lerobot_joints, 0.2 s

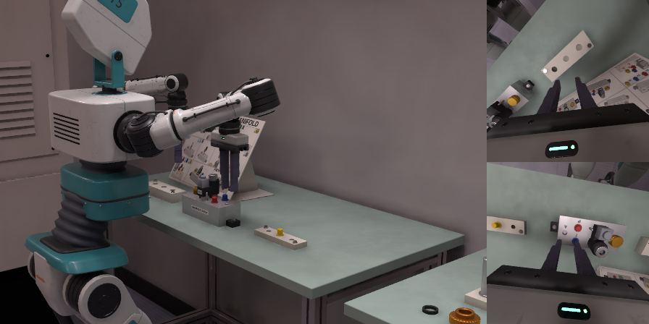R joints 116 42 -110 119 -74 79 72, 380 -156 930, 0 0 -100, -2 100 0, 32. L joints 95 45 -82 112 98 -100 -144, 412 181 956, 0 0 -100, 52 85 0, 38. Torso joints 312. Base. Camera -839 -1777 1462, 60 77 -22, 79 -62 0
{"right_j1.pos": 116.2, "right_j2.pos": 41.8, "right_j3.pos": -109.7, "right_j4.pos": 119.2, "right_j5.pos": -73.9, "right_j6.pos": 79.2, "right_j7.pos": 71.5, "right_grip.pos": 25, "left_j1.pos": 95.3, "left_j2.pos": 44.8, "left_j3.pos": -81.6, "left_j4.pos": 111.6, "left_j5.pos": 98.1, "left_j6.pos": -100.0, "left_j7.pos": -143.8, "left_grip.pos": 30, "t1.pos": 311.7, "forward.pos": 0.0, "left.pos": 0.0, "turn_left.pos": 0.0}

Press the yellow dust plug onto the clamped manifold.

{"right_j1.pos": 117.8, "right_j2.pos": 51.2, "right_j3.pos": -112.5, "right_j4.pos": 121.0, "right_j5.pos": -75.4, "right_j6.pos": 81.2, "right_j7.pos": 64.2, "right_grip.pos": 25, "left_j1.pos": 95.3, "left_j2.pos": 44.9, "left_j3.pos": -81.6, "left_j4.pos": 111.7, "left_j5.pos": 98.1, "left_j6.pos": -100.0, "left_j7.pos": -143.8, "left_grip.pos": 30, "t1.pos": 311.7, "forward.pos": 0.1, "left.pos": 0.1, "turn_left.pos": 0.0}
